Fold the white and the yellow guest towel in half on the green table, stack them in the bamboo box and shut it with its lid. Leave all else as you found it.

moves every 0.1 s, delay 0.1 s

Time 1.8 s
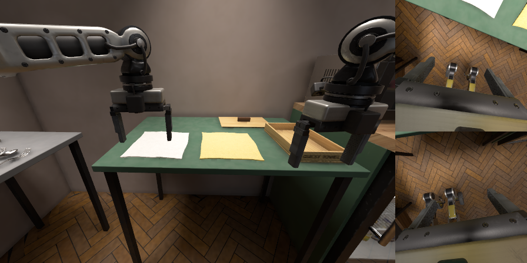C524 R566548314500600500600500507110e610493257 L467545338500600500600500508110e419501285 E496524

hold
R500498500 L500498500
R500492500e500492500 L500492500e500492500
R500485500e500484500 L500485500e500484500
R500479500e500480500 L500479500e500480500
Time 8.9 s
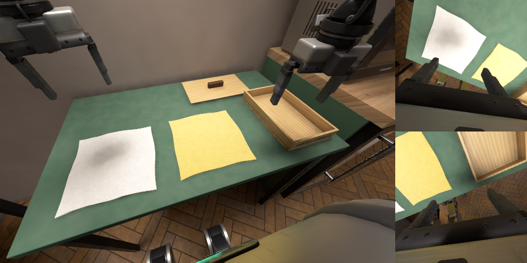C549 R563557323498600498600502507110e617504276 L438546320502600500584498554095e398494261 E483549

R515514494500505500500 L496507492499495499500
R515514494499505500500e510537495 L496507492500495500495
R512514495499504500500e506519492 L496507492500495500500
R510514495500504500500e504498486 L496507492500495499500
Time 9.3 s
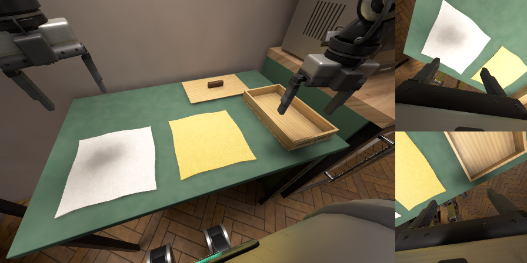C549 R569564320498600498600502499110e623519273 L437549316503600500580498560090e394496257 E483549

R511514494500505499500 L496507493500495499500
R512514493499506500500 L497507493499495500500
R511514494499506500500 L497507492499495500500
R509514494500506500495 L496507492500494500495
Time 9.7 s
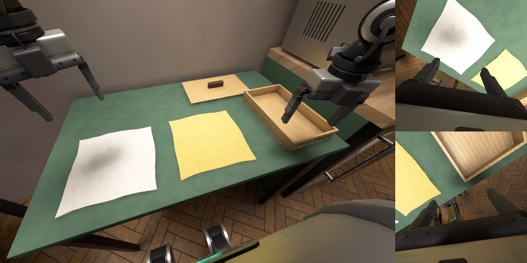C549 R574570318498600497600502491110e624514266 L435552313504600499575498567090e392497255 E483549

R500519489499510500500 L494511487500491499500e492501488
R489523484499515501491 L491517481499487499490
R472519484499517501500 L489519479499485499500
R456511486499516500494 L489519479499485499486
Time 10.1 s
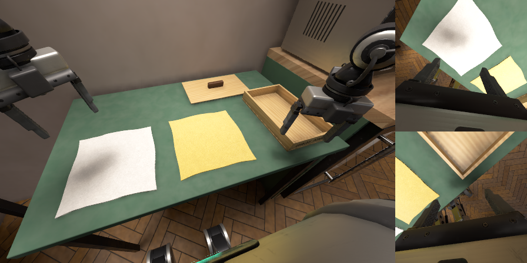C549 R573578313497600497597502477100e623510263 L433557307505600499565498576088e388498249 E483549

R454506489499512500500 L491517481499487499500
R461503491499510501500 L493515484500489499500
R464501492499510501494e480570538 L493514485500489499495
R457501492499511501500e466556545 L492515483499488499500
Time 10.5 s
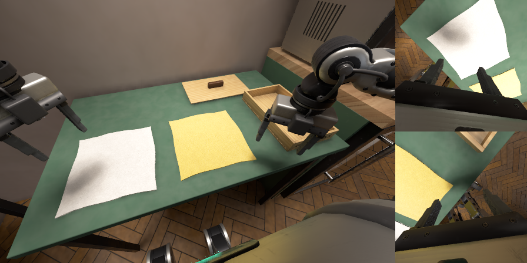C549 R553581307495600496590503456087e622534278 L428566298507600500546497589069e382502242 E483549

R449502490499512501495e456538550 L490518480499486499495
R446502489499513500500e453522550 L489519479499485499500
R445502488499513501494e450508546 L490520478499485499495
R446502489499513501500e450499541 L490520479499485499500
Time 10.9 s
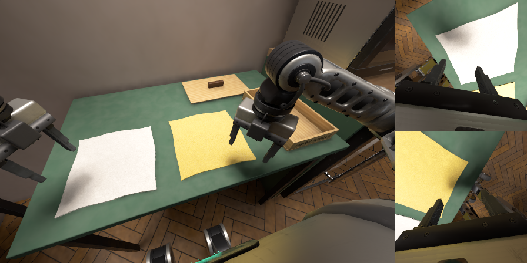C549 R531582303494600496580502440076e604553299 L424573289509600500526498597059e378507233 E483549

R446502489499513501495e449492536 L490520479500485499496e490526475
R446502488499513501500e448486532 L491520481500485499500e491527476
R446502488499513501494e449482527 L491521483499485499500
R446502489499514502500e445489519 L494522488499485498500
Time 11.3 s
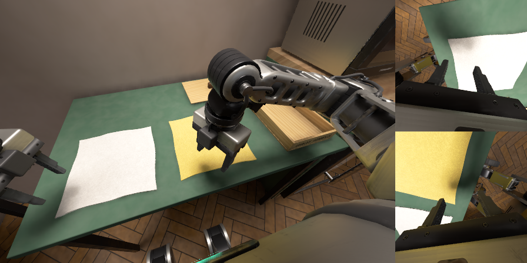C549 R507583298493600496567502426065e581550316 L420583281510599502503498600055e373517222 E483549

R446502489499514502495e444498512 L496523492499485499500e497516489
R445502489498513502500 L498524496499485499500
R445502489498513502494 L500524498499485499500
R447506489498514502500 L500515500500491499500
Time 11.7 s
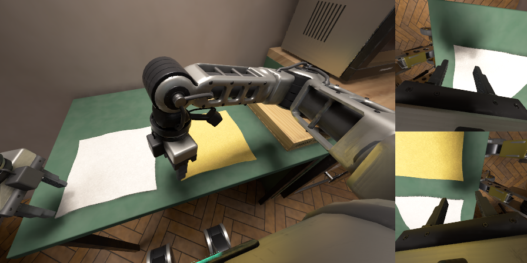C549 R483584294491600496551501414054e556547323 L418593277511599502479500598055e372524217 E483549

R450511489499515502500 L500505500
R465523493499515502500
R482533497498514501500 L501500500500500500500
R494525499498509501500
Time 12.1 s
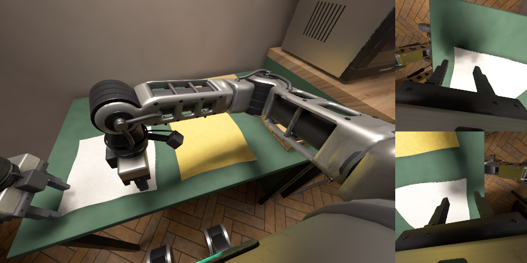C549 R465591290490599497531501405055e537549320 L418596277512599503474500597055e372525218 E483549

hold
R500501500500500501500
hold
R500502500 L500501500
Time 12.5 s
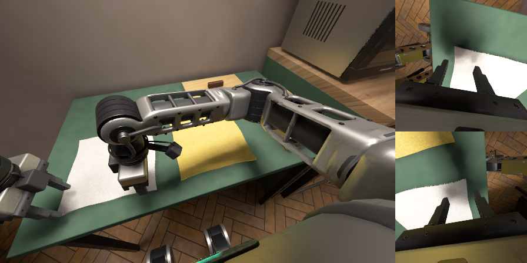C549 R464596290489599497526500403055e536553319 L418596277512599503474500597055e372525218 E483549

R501509499501500501500 L500508499501500500500
R501516498502501501500 L501516497502501501500
R501516499 L502517497502501501500
R500512500501500500500 L501512499
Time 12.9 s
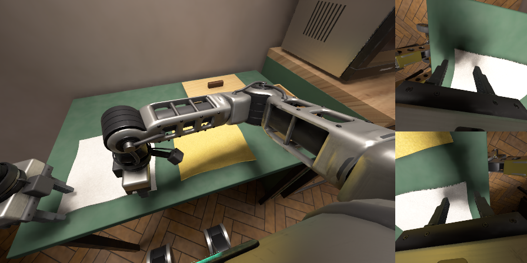C549 R465600289488599499525502403055e537555319 L419600277511599505475498597055e372526218 E483549

R501510500 L500509500
R500509500 L499509501
R500506500 L500506500
hold
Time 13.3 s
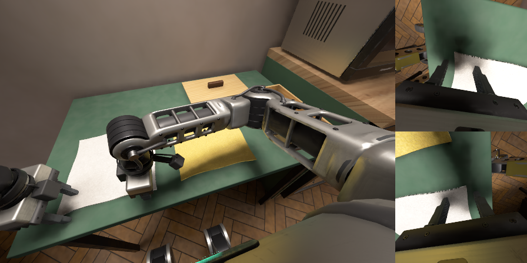C549 R465604289488599499526503403055e537557318 L419604277511599505475498597055e372527219 E483549

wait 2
R500502501 L499503501
R500502502499500500486 L499502502499500499485
R499502504 L499502504
R499502504499500499485 L499502504499500500487
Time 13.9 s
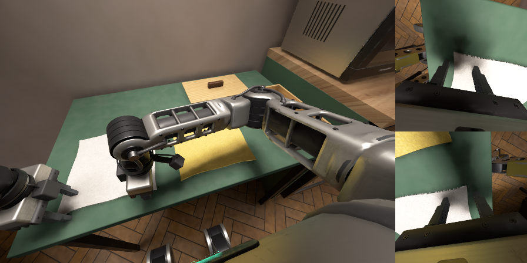C549 R465604290487599500525504403042e538557318 L418604277511599506475497597040e372527219 E483549

R499502505 L499502505
R499502504499500500490 L499502504499500499490
R498502506499500500490 L498502506500500499490
R499502505499500500492 L498502505500500500492
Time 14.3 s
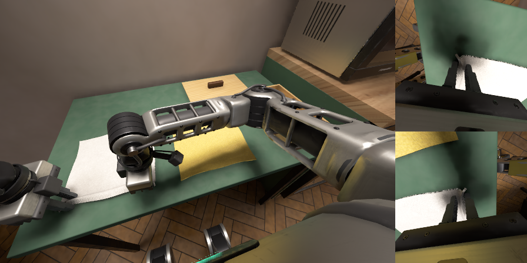C549 R464604292488599500526503403017e538556318 L418604279511599506475497597016e372526221 E483549

R499502506500500500492 L498502505500500500492
R499502504 L499502503
hold
R499500503 L499500503
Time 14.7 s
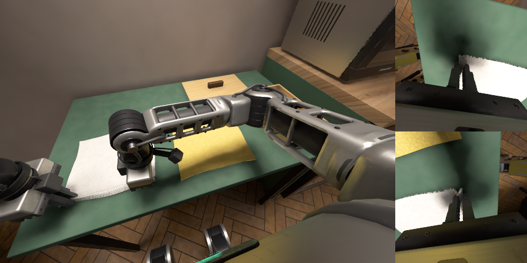C549 R464604293488599499526502403008e538556319 L418604280511599505475498597007e372526222 E483549

R499492504500501500500 L499492504
R499484505499501500500 L499484504499500500500
R499480504498500500500 L499480503498500500495
R499481503 L499481503498500499500
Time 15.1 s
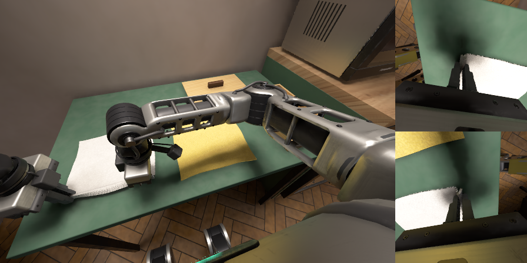C549 R464600294488599499525502403007e538554319 L417600281511599505475498597007e372525222 E483549

R499488502 L499488502
R500496501
hold
hold
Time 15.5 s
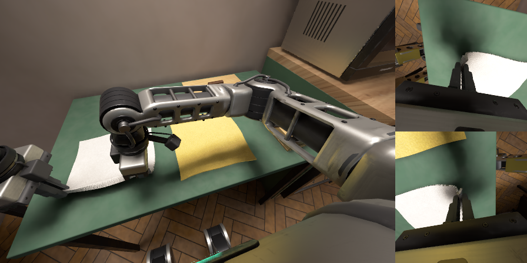C549 R463595295488599497525500403007e537552320 L417595282512599503475500597004e372524222 E483549

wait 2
R497484511 L497485511
R494470523 L494470523
R492470532 L492469532
R490478536 L490478537
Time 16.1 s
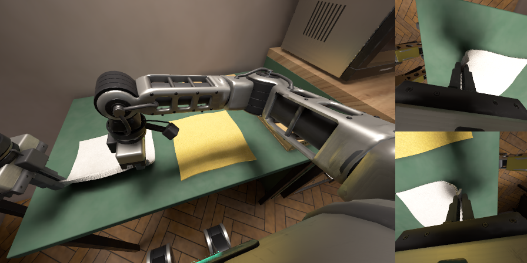C549 R462588300488599497525501403007e537548321 L416589287512599503475500597004e373522225 E483549

R489490540500500499500 L489491541
R489502542 L489503541
R490515538500500500500 L490515537
R492525532 L492524532
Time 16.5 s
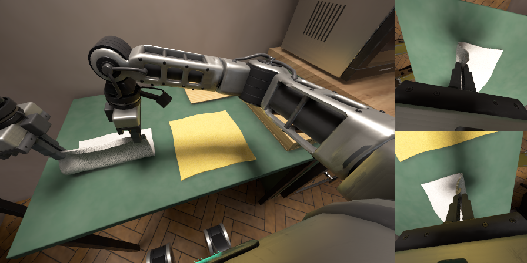C549 R457583317489599497525500403007e534542321 L411584305512599502475501597004e376518238 E483549

R494529523 L494529523
R496530515 L495529515
R497528509 L497528508e504507511
R498525505 L499525505
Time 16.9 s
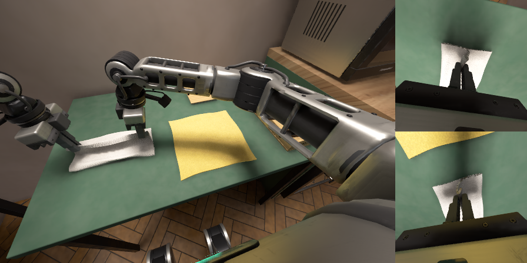C549 R455593327489599496525499403007e532546320 L409593315512599503475501597004e379522248 E483549

R499516502 L499515502
R500507501500500500513 L499507501500500500516
R499502504 L498502504
R498501509500500500527 L498500508500500500514
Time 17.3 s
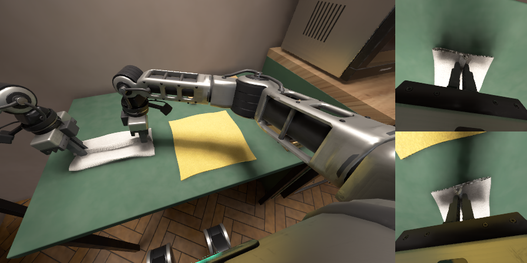C549 R454602330489599497525500403007e531549319 L408602317512599503475500597020e380524251 E483549

R497497512 L497497512
R496494514500500500506 L497495514500500500506
R495492516 L496492517
R495491516 L496491517
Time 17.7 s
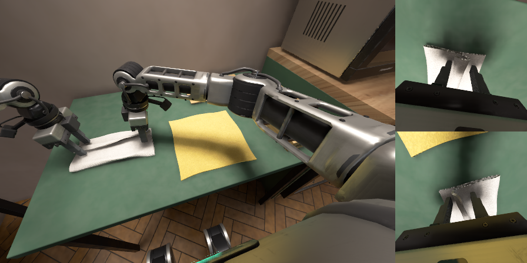C549 R453601334489599496525499403040e529548318 L407601322512599503475500597040e382525254 E483549

R498493510 L498493510
R499498503 L499497503
hold
R500500500
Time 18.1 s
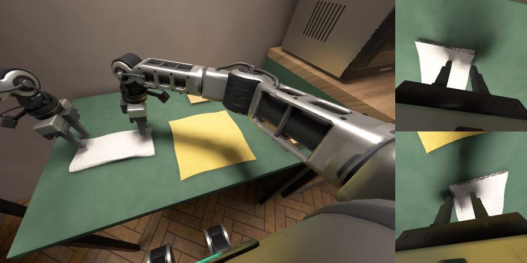C549 R452598339489599496525499403040e526546318 L406598326512599503475500597040e384524257 E483549

R501497500 L500497500
R502481501 L501482501
R506467501501500501503 L506467501
R521471496 L522472496
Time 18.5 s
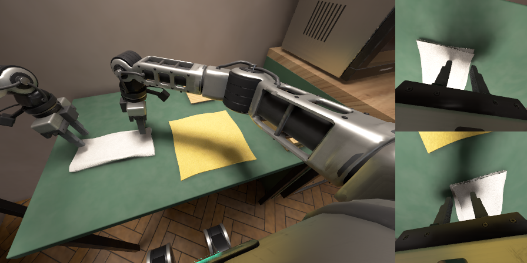C549 R452595339489599496525499403040e527544318 L406595326512599503475500597040e384523257 E483549

R538485491e541504511 L538485490500500500503
R546495488 L546495488501500501500
R548500486 L547499487e506490506
R548502485 L547501486
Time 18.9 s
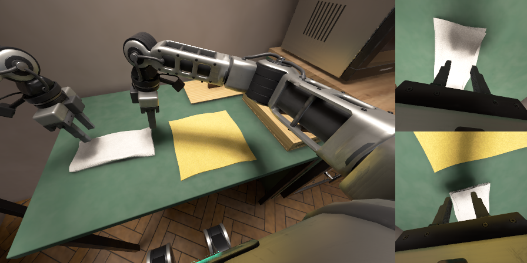C549 R466586336488599498525501403043e543543322 L420587323511599504475499597043e384518257 E483549

R548502486500500499504 L548501486500500499504
R548502486 L548501486
R548502486 L547501486
R549502486 L547501487500500500500
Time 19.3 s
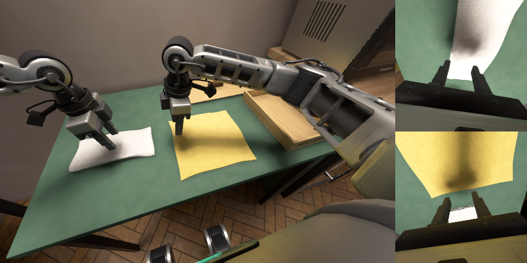C549 R487587329488599499525502403047e564546322 L441587317511599504475499597047e389515262 E483549

R549502486500500500503 L547501486500500500503e522491521
R548502486 L548501486
R548502485 L547501486
R548501486 L547501487
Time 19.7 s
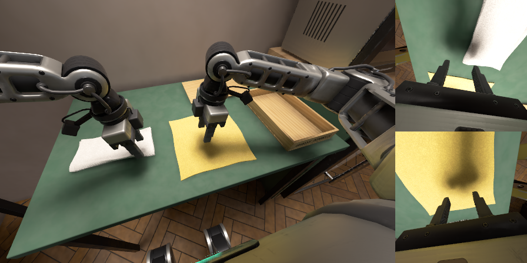C549 R508587323488599499525503403050e586546315 L462588311511599504475499597050e398512271 E483549

R548501486499500500504 L548501487501500500503
R548503486 L548501486
R546506487500500499500 L546504486
R534516490 L534515490
